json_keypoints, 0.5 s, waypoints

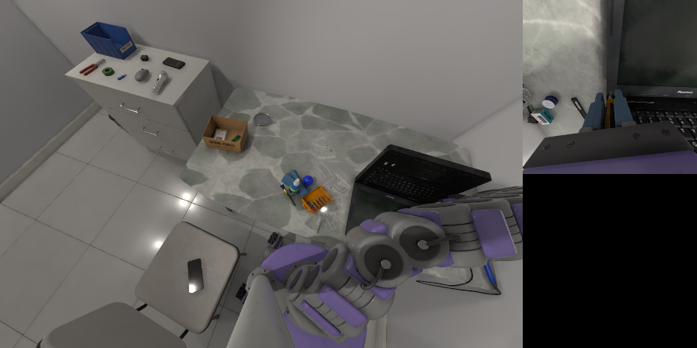R 601 -348 57, 22 3 -98, -39 92 -6, 19. Base. Camera 22 175 796, 38 24 -89, 54 -84 0
{"arm": {"points": [575.4, -352.0, 174.3, 609.2, -366.0, 58.4, 593.8, -329.9, 56.2]}, "base": [0.0, 0.0, 0.000]}

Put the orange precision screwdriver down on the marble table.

{"arm": {"points": [577.3, -350.1, 164.4, 604.9, -355.9, 47.3, 599.7, -336.5, 46.9]}, "base": [0.2, 0.0, 0.000]}
